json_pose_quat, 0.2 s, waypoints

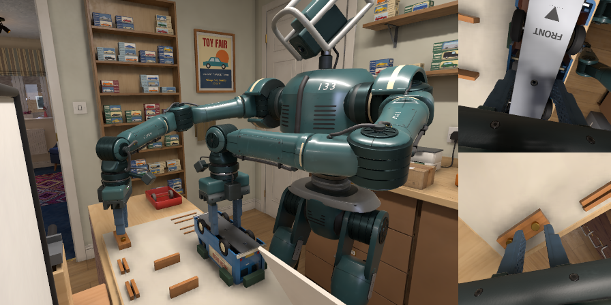R 591 -231 63, 0 0 -100, 50 87 0, 27. L 420 -8 93, 0 2 -100, -99 13 0, 52. Base. Camera 773 432 390, -63 -75 -21, -76 64 -2
{"right": {"position": [0.591, -0.231, 0.063], "rotation": [0.001, 0.258, 0.966, 0.002], "gripper": 0.027}, "left": {"position": [0.420, -0.008, 0.093], "rotation": [0.008, -0.659, 0.752, 0.007], "gripper": 0.052}, "base": [0.000, 0.000, 0.000]}

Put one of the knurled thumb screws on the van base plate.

{"right": {"position": [0.592, -0.231, 0.053], "gripper": 0.021}, "left": {"gripper": 0.062}}
